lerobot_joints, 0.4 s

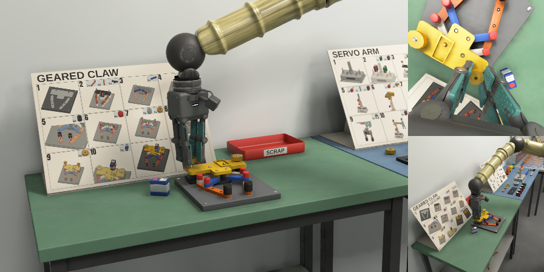R joints 107 20 56 78 -67 -67 -117, 878 -63 840, 0 0 -100, 26 97 0, 23. Torso joints 568. Base. Camera 55 869 1188, 62 -74 -24, -77 -63 -4
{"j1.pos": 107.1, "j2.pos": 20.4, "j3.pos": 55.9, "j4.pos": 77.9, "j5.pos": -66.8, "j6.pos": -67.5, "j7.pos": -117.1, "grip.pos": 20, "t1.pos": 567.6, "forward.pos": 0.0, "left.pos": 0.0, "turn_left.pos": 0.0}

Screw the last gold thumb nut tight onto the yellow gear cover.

{"j1.pos": 106.5, "j2.pos": 20.2, "j3.pos": 55.6, "j4.pos": 77.6, "j5.pos": -66.9, "j6.pos": -66.8, "j7.pos": -117.3, "grip.pos": 1, "t1.pos": 567.6, "forward.pos": 0.0, "left.pos": 0.0, "turn_left.pos": 0.0}
